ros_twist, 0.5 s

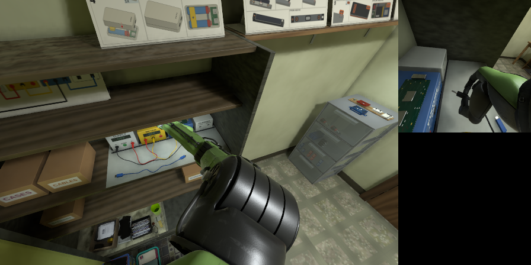R 438 -580 1009, 26 -28 -92, -89 -43 -12, 0, tips 17 35 105, 20 56 108, 7 45 63, -10 43 56. Base. Head -63 45. Camera 87 -73 1649, 33 -63 -71, -89 -46 0

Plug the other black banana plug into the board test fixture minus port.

twist: {linear: {x: 0.015, y: 0.017, z: -0.015}, angular: {x: 0.02, y: 0.12, z: 0.68}}
gripper: {position: 0.000}
thumb: {thumb_x: 0.000, thumb_y: 0.000, thumb_z: 0.000}
index: {index_x: 0.000, index_y: 0.000, index_z: 0.000}
middle: {middle_x: 0.000, middle_y: 0.000, middle_z: 0.000}
ring: {ring_x: 0.000, ring_y: 0.000, ring_z: 0.000}
cmd_vel: {linear: {x: 0.000, y: 0.000}, angular: {z: 0.000}}
head: {pan: 0.00, tilt: 0.00}
